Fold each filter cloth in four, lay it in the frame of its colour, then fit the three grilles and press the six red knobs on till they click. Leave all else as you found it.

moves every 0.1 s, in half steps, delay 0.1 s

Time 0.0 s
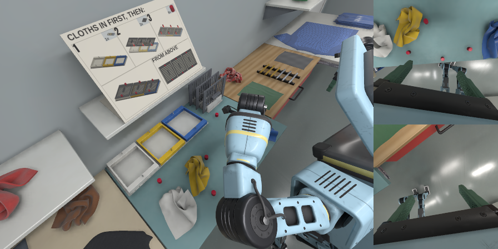C549 R690657438500600501588500548110e757610400 L538644344500600500588500548110e521601270

hold
B501502502
B502507508
B503514517
B505520525
B506526531
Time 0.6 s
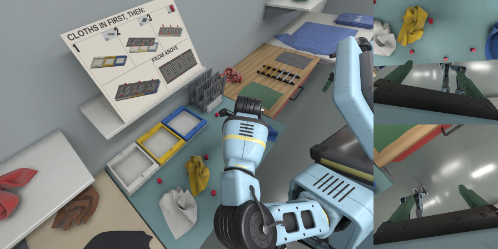C549 R682657439499600501586500551110e752610402 L533644339499600499586501551110e519601266

B507530536
B508533539
B508534540
B508534540
B508532539
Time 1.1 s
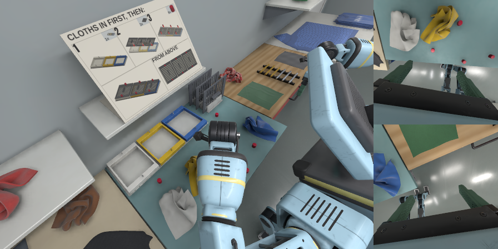C549 R644657435500600501578500563110e720610409 L511645315500600500578500563110e508601242

B507528535
B506524529
B504519523
B503512515
B502506507
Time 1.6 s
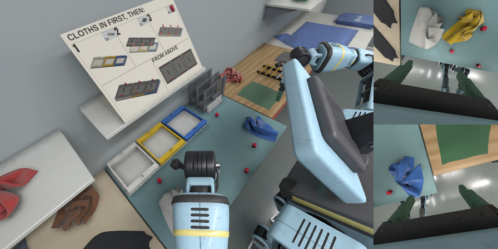C549 R614657428500600501570500571110e690610412 L496645293500600500570500571110e501601218

hold
hold
hold
hold
hold
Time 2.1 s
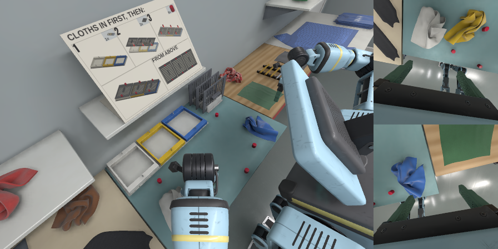C549 R614657429499600501570500572110e689610412 L496644294500600500570500572110e501601218

hold
hold
R500496500 L500496500
R500486500e500472493 L500486500e508480497
R500470500e500446486 L502470499e514458496
R500452500501500502500e501432483 L502454499501500502500e517446497
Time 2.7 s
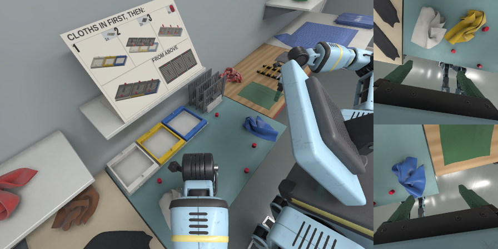C549 R614656429500600501570500572110e689607411 L496643293500600500570500572110e502599218

R502448499e501432483 L500448500e515444498
R502452499e500438486 L500452500e513446499
R500458500e498444489 L500460500e511450498
R498460501e498446489 L500460500e509452499
R500462500e498446489 L500462500e509454499
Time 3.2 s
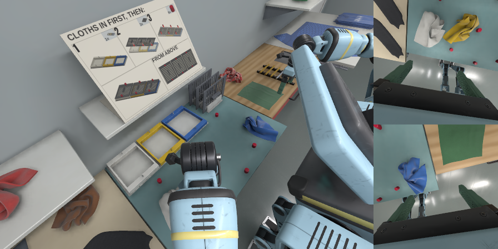C549 R614642428499600501570500572110e688587406 L496629293499600500570500571110e506582217

R500464500e498448489 L500464500e509452499
R500470500e497448492 L500470500e507452500
R498484501e494452494 L498482501e506458501
R498498501 L497498502499500498500
R500504500499500498500 L498504501
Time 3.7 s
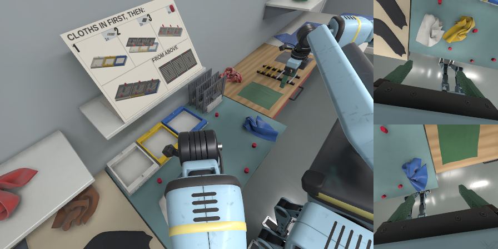C549 R614634428499600501570500572110e688576405 L496621293499600500570501571110e508572217

hold
hold
hold
hold
L501500502502498499500
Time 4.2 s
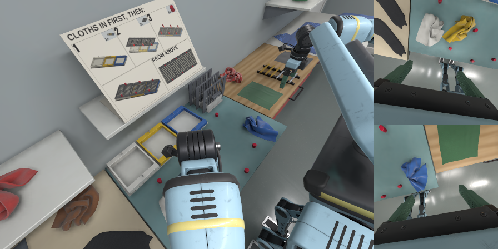C549 R614635428500600501570500572110e687575405 L496622293500600499570500571110e508571218

L502500503503496498500
L505500504507494496500
L507502507512490493500e503504486
L510502513515486490500e504506483
L511500514518484487500e503512482
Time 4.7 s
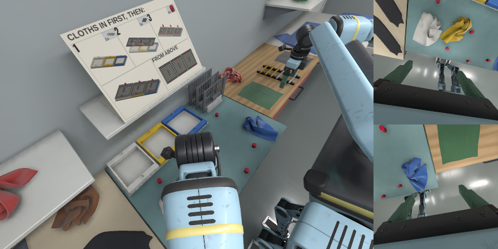C549 R614635428500600501570500572110e687575405 L497622295503600505566494575110e508572216

L513500518520482483500e502516477
L515496521523478481500e502518473
L518494524528474478500e502522473
L517490527531472474500e502528468
L517484532530470469500e502530468
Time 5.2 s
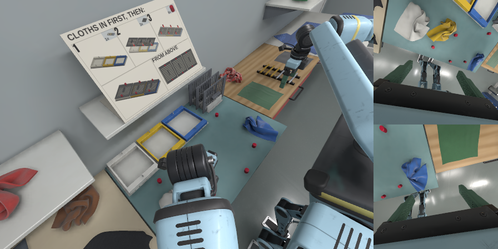C549 R614635428500600501570500572110e687575405 L501622300516595527548468582110e508577210

L515476535533466465500e502534468
L513470536535464462500e502538468
L511462536536464456500e502542468
L506456536538462451500e500548469
L499448536538460443500e497552473
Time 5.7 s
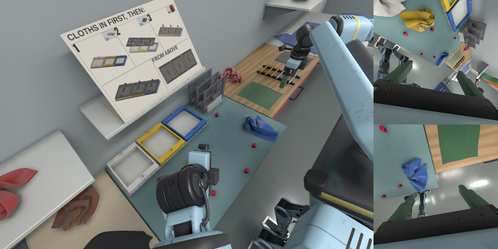C549 R614635428500600501570500572110e687575405 L505615309531572562504434575110e509586201

L491442534539462438500e497554476
L484438531539462433500e495560480
L476436526535464428500e492564484
L468436520536466421500e493564488
L458442516535468417500e492568491
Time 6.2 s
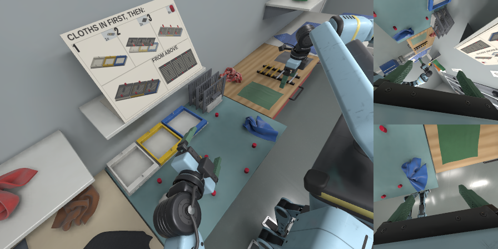C549 R614635428500600501570500572110e687575405 L501598319530519594432435534110e507604195

L452450514533472413500e488572500
L444460512530474408500
L441474511528478405500
L441490515526484401500
L446506519523488401500
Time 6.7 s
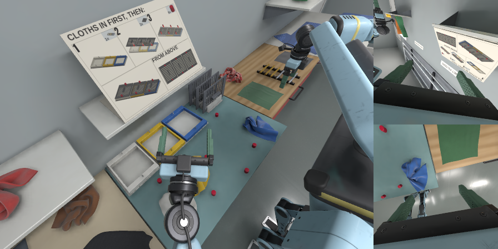C549 R614635428500600501570500572110e687575405 L487587322501476597400508503110e503622198

L452524525518490400500
L460544534514494397500
L475558546509500393500
L488572557504504389500e473540559
L505578561500506390500e473524559
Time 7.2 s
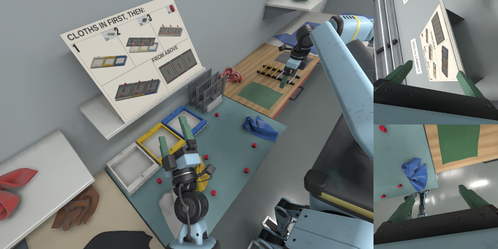C549 R614635428500600501570500572110e687575405 L477597332471479593453588505110e497637211

L518574559495508394500e475510558
L529570557490508400500e474498556
L537568552487504407500e476488555
L547570546481502413500e477482554
L556566541477500418500e479476553
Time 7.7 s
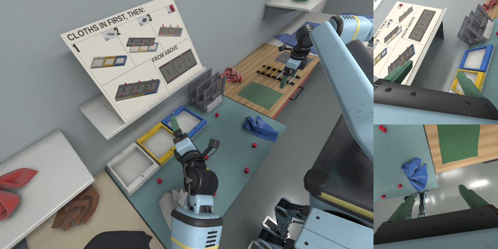C549 R614635428500600501570500572110e687575405 L484617348473516595546589499110e490637226

L562566532471496424500e481472552
L563562522468494430500e483466548
L564560512465490437500e485462547
L562556501462486446500e487460548
L560550491459484453500e491458546
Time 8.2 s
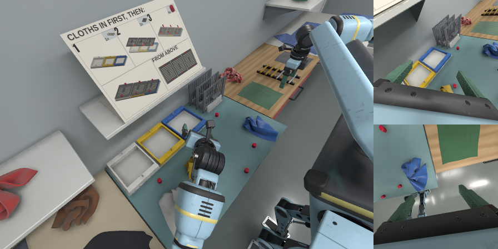C549 R614635428500600501570500572110e687575405 L499633355490551585589543485110e486630237

L555546482457482458500e493456542
L548542475456480464500e494454536
L542538469458478470500e498452534
L535530466459476476500e501454535
L530524460461474482500e502456529
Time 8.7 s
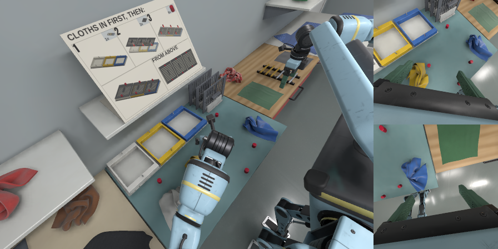C549 R614635428500600501570500572110e687575405 L515646349503583555600499497110e485615250

L524520459461474487500e504458528
L518514458463476490500e505458523
L515510460467478492500e507462522
L512508462469478496500e505464516
L507504465473478498500e506466513
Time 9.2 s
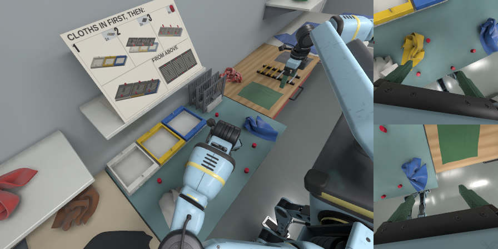C549 R614635428500600501570500572110e687575405 L520651339503596527597491520110e486606255

L505500466476480499500e506472513
L504500469478484499500e505478511
L503498475482486502500e508478509
L502498480485488502500e506476506
L500498486489490502500
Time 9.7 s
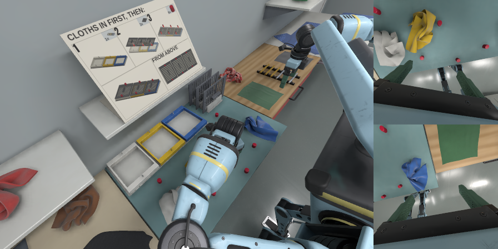C549 R614634428500600501570500572110e687574405 L522651331501600506592497539110e487599257

L501496490494494501500
L500496493496496500500
hold
hold
hold
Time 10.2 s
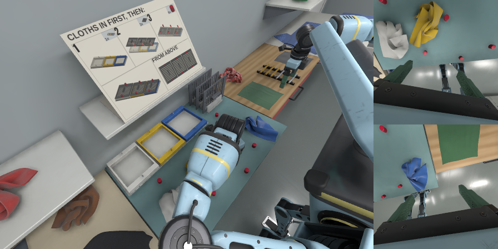C549 R614635428500600501570500572110e687575405 L522651328500600500590500544110e488597258

hold
R503500501500502500500
R507500503501504502500
R513502506499506503500
R519504507499508503500
R521504508499510503500e520508495
R524506509498512504500e524508492
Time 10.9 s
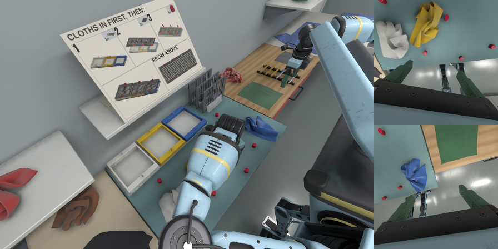C549 R616635430498600500573501568110e690577404 L522651328500600500590500544110e488597258

R527510509498514504500e529516494
R531512509498514504500e532522494
R533514508496516505500e534526493
R532518506494518506500e535528492
R531524504493518507500e536534494 L500500500
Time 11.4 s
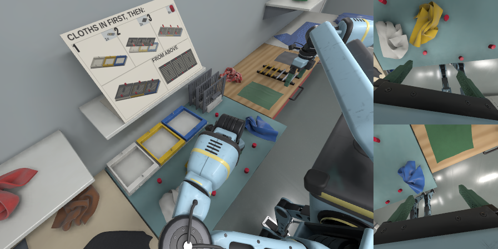C549 R624638432494600498581506558110e698582403 L522651328500600500590500544110e488597258

R527528502493518507500e536540494
R522532498491516508500e533546496
R517534494489516509500e531550497
R511536491489516509500e528554499
R502542485489514509500e521562503
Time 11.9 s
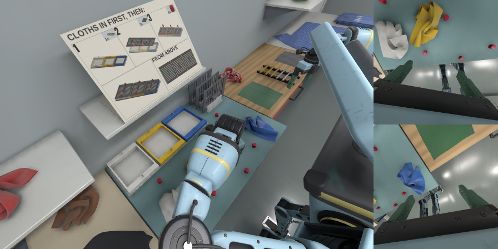C549 R631646432485599492589517543110e708594401 L522651328500600500590500544110e488597258

R493544481486510508500e513560506
R483544477485508510500e505560508
R473544472485506510500e499566513
R461540468486504508500e488568519
R453538463486500508500e480564522
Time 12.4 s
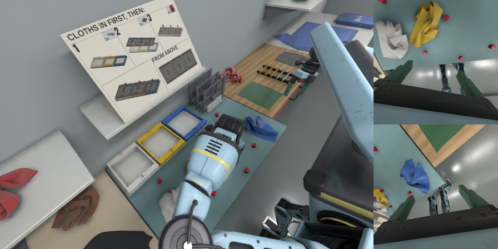C549 R628657426475595481590530531110e711611403 L522651328500600500590500544110e488597258

R447536457487498506500e476560522
R441528454489494505500e462556526
R433522450490492504500e452550530
R434520447492490503500e450538529
R436514446495488503500e444532528
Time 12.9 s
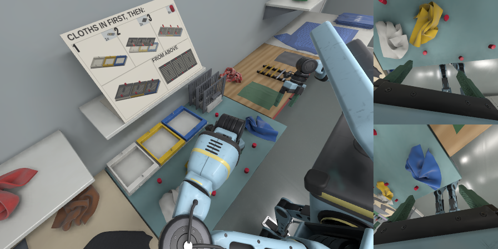C549 R611667413471591469587538531110e699629411 L522651328500600500590500544110e488597258

R435508444497486502500e440524528
R438504442500484500500e434512530
R442502442502484496500e431504529
R449500445504484495500e431498526
R454498449507482496500e432488523
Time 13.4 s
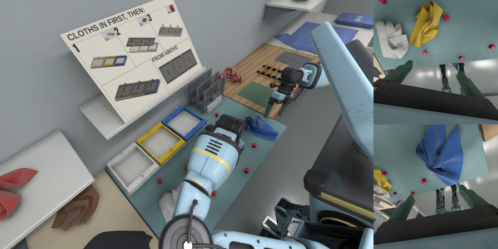C549 R594668398477591465582538542110e681632419 L522651328500600500590500544110e488597258

R459500450510484496500e434482520
R465498456511486495500e437476516
R472498459515486493500e436468514
R478498464516486492500e438466510
R482498471515488493500e445464506
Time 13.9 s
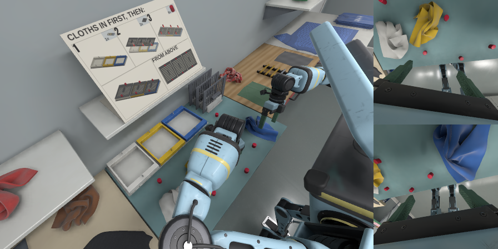C549 R585668386486595471577529556110e666627423 L522651328500600500590500544110e488597258

R487500475515488493500e451462505
R490502480517490494500e454462502
R493500485517492494500e460462499
R496498490515494493500e462462496
R499500494513494494500e472466496
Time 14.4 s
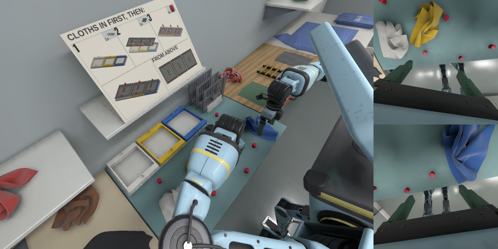C549 R581668380494599485573514567110e653616424 L522651328500600500590500544110e488597258

R498502497514494496500
R499500498512496497500e478472495
R499500498510498496500
R500498500508498497500e485480495
R501500502506498499500
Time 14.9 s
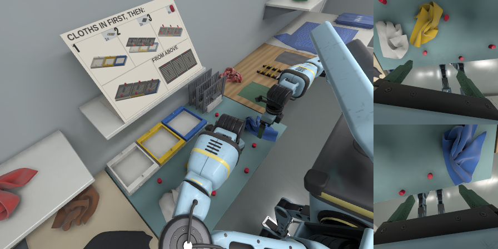C549 R581668379499600497570503571110e646609423 L522651328500600500590500544110e488597258

hold
R500500500502500499500
hold
hold
hold
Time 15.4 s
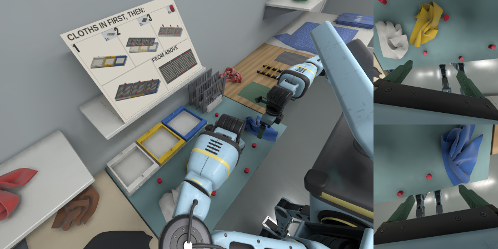C549 R581668379500600500569500572110e644607422 L522651328500600500590500544110e488597258

L500500500500502500500
L499502503
R500502500 L497506507500508500500
R497506499500500500492 L496512512500514500491
R497508499 L493518519500522500500
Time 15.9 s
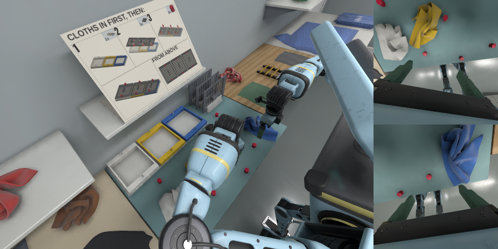C549 R581669379500600500570500572110e644607422 L521652329500600500592500540110e488597259

R494510499500500500488 L491522524500528500486
R494512499 L491524527500534500500
R496514498500500500494 L489526528500536500493
R496514498 L489528531500536500500
R494512499500500500494 L489528531500536500494e503514527
